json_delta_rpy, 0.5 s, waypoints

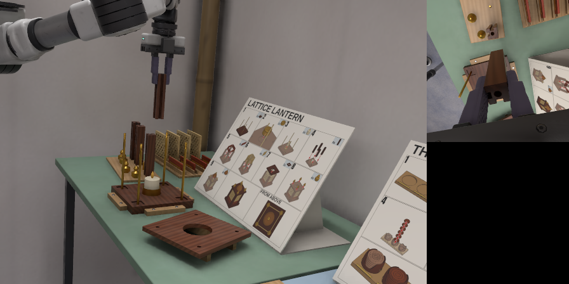R 657 10 295, 0 0 -100, 100 -3 0, 24. Base. Camera 160 -1197 420, 48 85 -22, 88 -47 9

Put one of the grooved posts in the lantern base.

{"arm": {"position": {"x": -3.9, "y": -83.0, "z": -9.1}, "rotation": {"roll": -0.2, "pitch": 0.2, "yaw": 2.8}, "grip": 0.00}, "base": {"forward": 0.2, "left": 0.1, "turn_left": 0.0}}
